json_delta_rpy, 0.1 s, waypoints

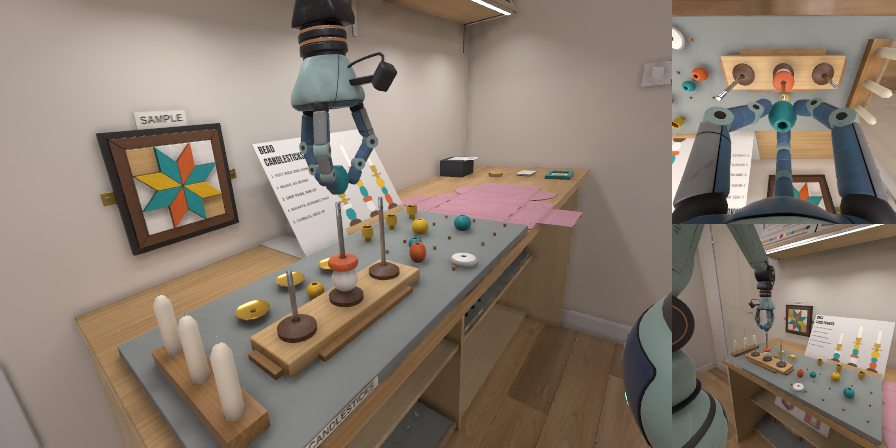R 405 99 1031, -1 1 -100, 50 87 0, 28, tips 0 -24 146, 18 10 146, -19 10 146. Base. Camera 87 421 1109, 68 -67 -31, -72 -69 -9

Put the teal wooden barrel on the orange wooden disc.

{"arm": {"position": {"x": 1.5, "y": 1.1, "z": -19.9}, "rotation": {"roll": 0.1, "pitch": -0.1, "yaw": 0.7}, "grip": 0.09, "thumb": {"thumb_x": 0.0, "thumb_y": 5.2, "thumb_z": -2.3}, "index": {"index_x": -7.1, "index_y": -4.0, "index_z": -3.4}, "middle": {"middle_x": 7.2, "middle_y": -4.0, "middle_z": -3.3}}, "base": {"forward": 0.1, "left": 0.5, "turn_left": 0.0}}
